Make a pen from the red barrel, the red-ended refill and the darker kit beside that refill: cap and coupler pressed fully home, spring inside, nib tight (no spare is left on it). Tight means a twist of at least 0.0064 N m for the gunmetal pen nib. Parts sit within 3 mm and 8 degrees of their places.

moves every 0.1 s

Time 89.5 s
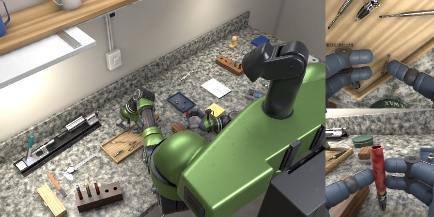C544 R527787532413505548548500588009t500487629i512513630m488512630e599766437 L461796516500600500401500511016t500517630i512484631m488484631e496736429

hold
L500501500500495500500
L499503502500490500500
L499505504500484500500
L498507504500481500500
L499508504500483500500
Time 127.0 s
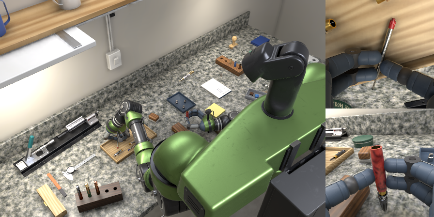C544 R526787532413505548548500588009t500487629i512513630m488513630e599766437 L446799506495598518403500475000t500509629i512493630m488490630e492746418

hold
hold
hold
hold
hold
hold
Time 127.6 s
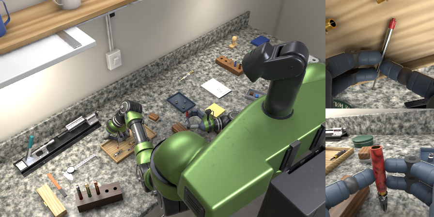C544 R526787532413505548548500588009t500487629i512513630m488513630e599766437 L446799506495598518403500475000t500509629i512493630m488490630e492746418

L500498498502500500500
L500496498503500500500
L499495497505499500500
L499494498506497501500
L498495497505493501500t500498499i500502499
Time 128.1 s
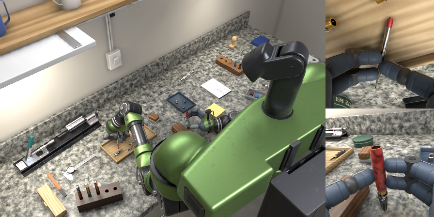C544 R526787532413505548548500588009t500487629i512513630m488513630e599766437 L446798506495597522403501474000t500508628i512493630m488492630e492747416

L498497497503489501500m500502499
L497498497502487500500t500498499
L497499497501486500500
L496499497501486500500
L496499496500485500500
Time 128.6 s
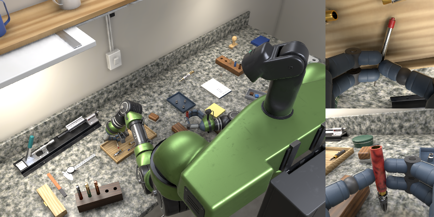C544 R526787532413505548548500588009t500487629i512513630m488513630e599766437 L444798505490597524410501457000t500508628i512494630m488493629e492747417

L496498496501485500500
L496498497500486500500
L497500497499488500500
L498501498498491500500
L499502498498494499500
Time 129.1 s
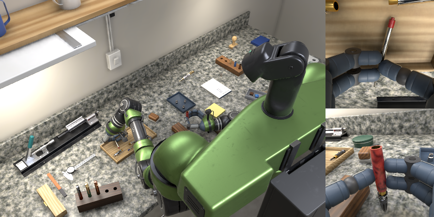C544 R526787532413505548548500588009t500487629i512513630m488513630e599766437 L443798505486597521418501443000t500508628i512494630m488494629e491744420

L499503499497497499500
hold
Rt500504498m500496499 Lm500500501
hold
hold
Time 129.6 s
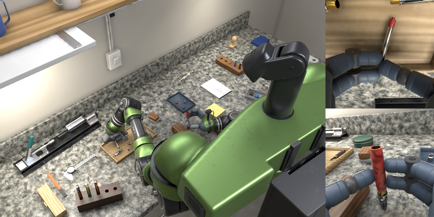C544 R527787532413505548548500588009t500487629i512513630m488513630e599766437 L443798505487597519419500441000t500508628i512494630m488494628e491742422

L500502498
hold
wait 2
Lt500499500i500501500m500500501
L500501498t500499500i500501500m500501500
Lt500502500i500498500m500498500
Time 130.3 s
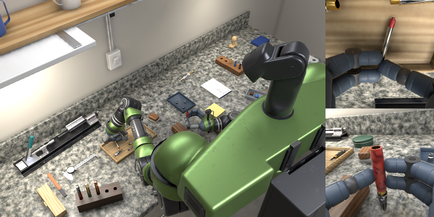C544 R527787532413505548548500588009t500487629i512513630m488513631e599766437 L443798505487597519419500441000t500508628i512494630m488494628e491742422

Lt500503500i500497500m500497500
Lt500505500i500495500m500495500
Lt500505500i500495500m500495501
Lm500494502
hold
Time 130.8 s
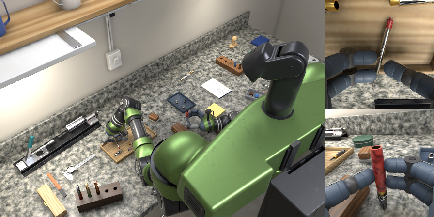C544 R526787532413505548548500588009t500487629i512513630m488513631e599766437 L443798504487597519419500441007t500513628i512488630m488490628e491742422

Lm500496502
Li500499500m500499501
Lt500501501m500500501
L501499499500502499500i500499501m500500501
L502499498499504499500i500499501
L502500497498507499500
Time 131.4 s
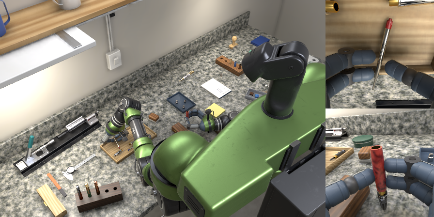C544 R526787532413505548548500588009t500487629i512513630m488513631e599766437 L443799504488598518418500443011t500514629i512487630m488487630e491742422

L503500496498509499500
L503502496498508499500
L502503496499507500500
L501504497499504500500
L501504498
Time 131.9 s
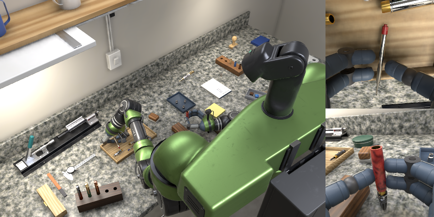C544 R526787532413505548548500588009t500487629i512513630m488513631e599766437 L444800503490598517413500451011t500514629i512487631m488487630e491744420

hold
hold
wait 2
Lt500495500i500505500m500504500
hold
Lt500495500i500505500m500504500
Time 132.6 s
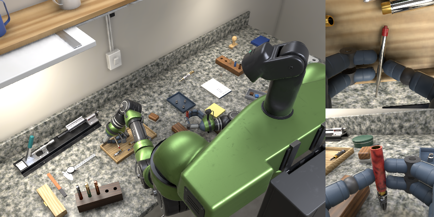C544 R526787532413505548548500588009t500487629i512513630m488513631e599766437 L444800503490598517413500451005t500511629i512489631m488489630e491744420

Lt500495500i500505500m500504500
Lt500499499i500501499m500501500
Lt500498498i500502499m500501499
Lt500497497i500502498m500502498
Lt500496498i500503499
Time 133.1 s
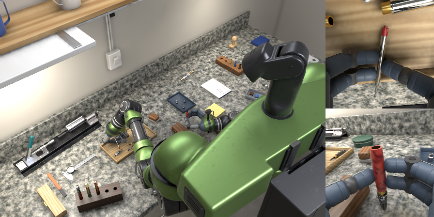C544 R526787532413505548548500588009t500487629i512513630m488513631e599766437 L444800503490598517413500451002t500510629i512491631m488490630e491744420

hold
Rt500503499m500496498 Li500503499
hold
hold
hold
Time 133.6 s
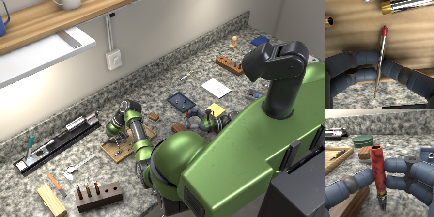C544 R526787532413505548548500588009t500486630i512512630m488513630e599766437 L444800503490598517413500451002t500510629i512491631m488490630e491744420

hold
hold
hold
L500496499
L500492499
L500488499
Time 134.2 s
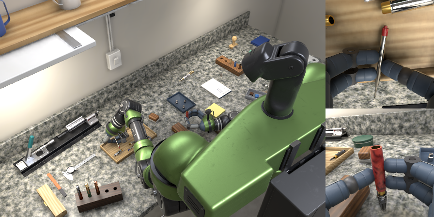C544 R526787532413505548548500588009t500486630i512512630m488512630e599766437 L444800503490598517413500451002t500510629i512491631m488490630e491744420

L500485498
L500484498
L500486498
L500490499
hold
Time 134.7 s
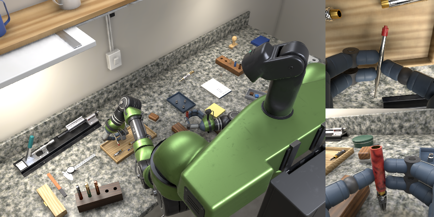C544 R526787532413505548548500588009t500486630i512512630m488512630e599766437 L444795503490598517413500451002t500510629i512491631m488490630e491744420

hold
hold
hold
L503497501501499498500
L506494504502497495500
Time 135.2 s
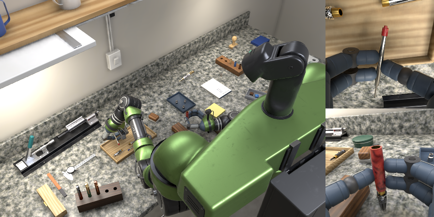C544 R526787532413505548548500588009t500486630i512512630m488512630e599766437 L444794504491598517413500451002t500510629i512491631m488490630e491744420

L511489509504493491500
L515485514505490487500
L519482518506488484500
L523481519506487481500
L524482518506487480500
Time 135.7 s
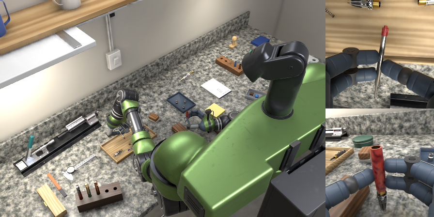C544 R526787532413505548548500588009t500486630i512512630m488512630e599766437 L450789509504597523421517442002t500510629i512491631m488490630e489739425

L525485517506487479500
L525488515506487479500
L525491514506486479500
L526494513506486479500
Rt500505497 L526496512506487479500
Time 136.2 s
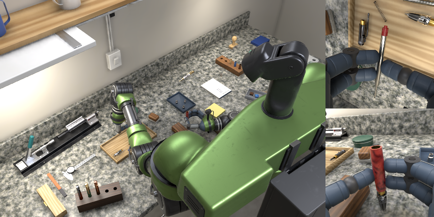C544 R526787532413505548548500588009t500486630i512512630m488512630e600766437 L461785516526591532441541431002t500510629i512491631m488490630e486734428

L526498511506487478500
L526499509505487478500
L526500508505486478500
L527500507504486479500
L527499507503486479500
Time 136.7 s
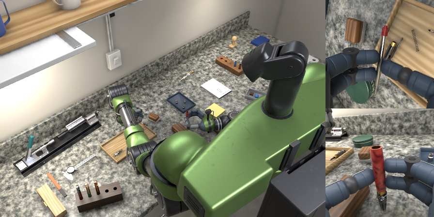C544 R526787532413505548548500588009t500487629i512512630m488513630e599766437 L471785520543579544468559426002t500510629i512491631m488490630e484734428

L528497507503487479500
L528495506502487478500
L529494506502487478500
L529492505501487477500
L529490504501488477500
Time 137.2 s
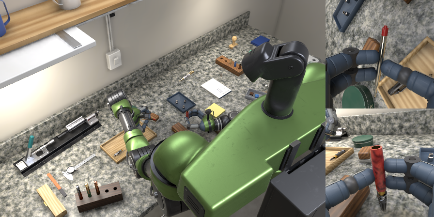C544 R526787532413505548548500588009t500487629i512512630m488513630e600766437 L483783524554563555500565424002t500510629i512491631m488490630e484736426

L529487503500488477500
L529485502499489477500
L528485501499489477500
L528484501498489477500
L527485500498489477500i500504498m500502500
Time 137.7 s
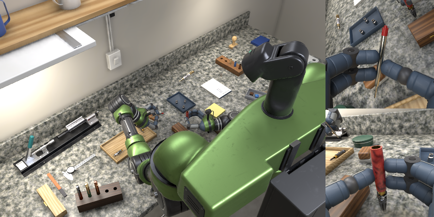C544 R526787532413505548548500588009t500487629i512512630m488513630e599766437 L494778525562547563531559426002t500510629i512491631m488490630e486740422

L526485500498490477500
L525485499498490476500
L524486499498490476500
L524486499498491476500
L524487500498491476500
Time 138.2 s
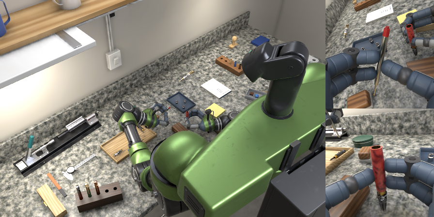C544 R526787532413505548548500588009t500487629i512512630m488513630e599766437 L504772526564529571557543430002t500510629i512492631m488490631e489745417

L525487501498491476500
L525488501497491476500
L526488502497491476500
L527488502497491476500
L528488502497491476500
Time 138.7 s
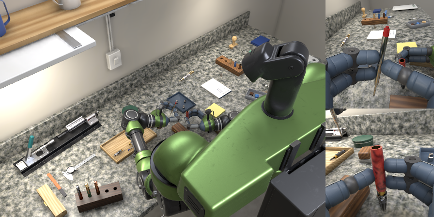C544 R526787532413505548548500588009t500487629i512512630m488513630e599766437 L513767527562514577574521436002t500510629i512492631m488490631e493750413

L528488503497492477500
L528490504497492478500i500503498m500503498
L526492507497493480500
L523496510498495485500
L520499513499497490500
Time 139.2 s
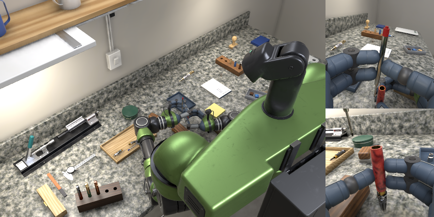C544 R527787532413505548548500588009t500487629i512512630m488513630e599766437 L524763529555500583583493445002t500510629i512492630m488490630e499753409

L515500513
L510501511
L506501506
hold
L501499500
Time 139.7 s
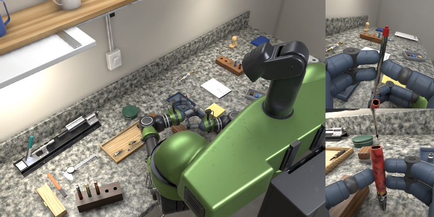C544 R527787532413505548548500588009t500487629i512512630m488513630e599766437 L528764534554498584583489446002t500510629i512492630m488490630e500751413

hold
hold
L500501498499500500500
L500502497498500500500
L500503496497500499500
L501503496
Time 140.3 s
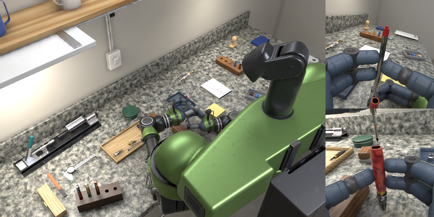C544 R527787532413505548548500588009t500487629i512512630m488513630e599766437 L528765533554499584583488446002t500510629i512492630m488490630e500751413

hold
L500501498499500500500
L500500498
hold
hold
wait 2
